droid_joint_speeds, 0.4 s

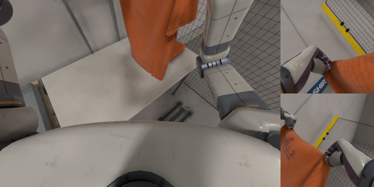R joints 71 12 -28 128 -6 -108 29, 547 -138 1466, 80 -10 -59, 59 -7 80, 0, tips 14 45 121, 18 59 126, 3 58 126, -12 51 122, -28 53 109. L joints 114 23 -103 62 36 -26 73, 836 97 1465, 78 -17 -60, -58 13 -80, 0, tips 15 -36 124, 22 -51 126, 2 -50 126, -12 -48 122, -28 -49 109. Torso joints 822. Base. Head 0 63. Camera 114 1 1513, 45 0 -89, 0 -100 0

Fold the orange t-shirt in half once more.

[0.00, -0.07, -0.26, 0.12, -0.10, -0.26, 0.18, 1.00, 0.000, 0.000, 0.000, 0.000, 0.000, 0.000, 0.000, 0.000, 0.000, 0.000, 0.000, 0.000, 0.000, 0.000, 0.000, -0.02, 0.29, 0.00, 0.38, -0.06, -0.09, 0.05, 1.00, 0.000, 0.000, 0.000, 0.000, 0.000, 0.000, 0.000, 0.000, 0.000, 0.000, 0.000, 0.000, 0.000, 0.000, 0.000, 0.000, 0.000, 0.000, 0.000, 0.00, 0.00]
